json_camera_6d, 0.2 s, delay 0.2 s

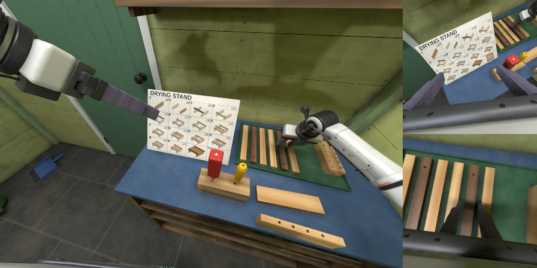R 412 49 667, 12 34 93, 96 20 -20, 37. L -162 -73 318, 37 17 91, 82 41 -41, 128. Base. Head 5 45. Camera 1357, 0 -71 -71
{"right": {"position": [0.412, 0.049, 0.667], "rotation": [0.254, -0.918, 0.303, 0.960, 0.201, -0.195], "gripper": 0.037}, "left": {"position": [-0.162, -0.073, 0.318], "rotation": [0.441, -0.897, -0.009, 0.818, 0.406, -0.408], "gripper": 0.128}, "base": [0.000, 0.000, 0.000], "head": [0.088, 0.784]}

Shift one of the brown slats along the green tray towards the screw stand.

{"right": {"position": [0.412, 0.058, 0.676], "rotation": [0.252, -0.919, 0.302, 0.960, 0.199, -0.195], "gripper": 0.037}, "left": {"position": [-0.162, -0.073, 0.318], "rotation": [0.441, -0.898, -0.009, 0.818, 0.406, -0.408], "gripper": 0.128}, "base": [0.000, 0.000, 0.000], "head": [0.089, 0.784]}
